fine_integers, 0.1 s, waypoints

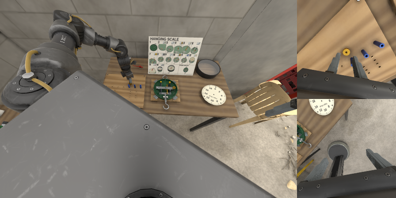R 422 -300 408, 0 0 -100, 0 -100 0, 110. L 439 461 56, 0 0 -100, -36 -93 0, 35. Base. Head 34 63. Camera 102 36 724, 37 26 -89, 56 -83 0
42174,-30046,40787,31412,-11,1,11000,43882,46091,5643,30861,-5740,5,3474,0,0,0,5992,11008

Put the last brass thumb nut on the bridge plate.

42172,-30068,40786,31413,-11,-2,11000,43881,46085,4794,31093,-4566,-31,3474,1,5,0,5979,11001
